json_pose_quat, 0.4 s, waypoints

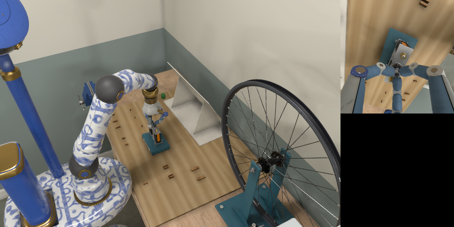R 422 193 148, -1 -1 -100, -99 15 1, 11, tips 0 -13 134, 12 7 133, -12 6 133. Base. Camera 87 -810 1140, 29 69 -66, 90 -43 -4
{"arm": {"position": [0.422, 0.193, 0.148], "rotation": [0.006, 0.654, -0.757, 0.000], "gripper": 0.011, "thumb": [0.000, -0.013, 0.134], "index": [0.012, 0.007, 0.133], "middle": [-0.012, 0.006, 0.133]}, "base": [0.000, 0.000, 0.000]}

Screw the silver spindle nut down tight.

{"arm": {"rotation": [0.003, 0.318, -0.948, 0.004], "gripper": 0.000, "thumb": [0.000, 0.000, 0.123], "index": [-0.005, -0.003, 0.119], "middle": [0.005, -0.003, 0.118]}}
